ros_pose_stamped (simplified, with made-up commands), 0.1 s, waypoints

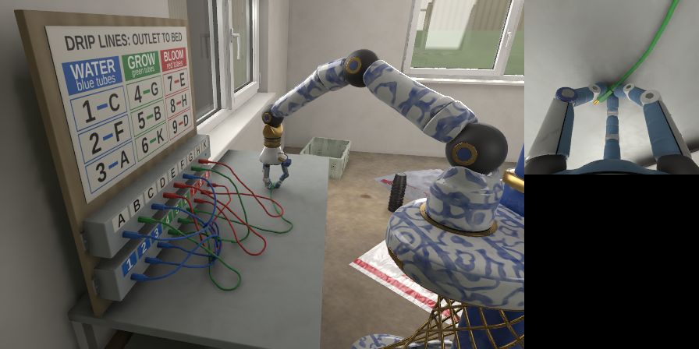R 398 -472 14, 0 1 -100, 99 -15 0, 8, tips 0 -17 146, 8 7 145, -7 6 143. Base. Camera 632 582 529, -17 -90 -40, -98 18 0
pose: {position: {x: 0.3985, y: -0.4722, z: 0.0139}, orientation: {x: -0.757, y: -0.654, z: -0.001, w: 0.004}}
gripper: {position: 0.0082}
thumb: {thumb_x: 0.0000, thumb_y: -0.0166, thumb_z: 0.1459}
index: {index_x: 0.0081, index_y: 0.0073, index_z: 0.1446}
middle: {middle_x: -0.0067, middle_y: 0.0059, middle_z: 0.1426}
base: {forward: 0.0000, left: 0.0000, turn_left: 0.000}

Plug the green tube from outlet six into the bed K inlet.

pose: {position: {x: 0.3993, y: -0.4721, z: 0.0118}, orientation: {x: -0.757, y: -0.653, z: -0.003, w: 0.002}}
gripper: {position: 0.0049}
thumb: {thumb_x: 0.0000, thumb_y: 0.0050, thumb_z: 0.1341}
index: {index_x: -0.0129, index_y: -0.0077, index_z: 0.1286}
middle: {middle_x: 0.0103, middle_y: -0.0061, middle_z: 0.1306}
base: {forward: 0.0004, left: -0.0001, turn_left: 0.001}
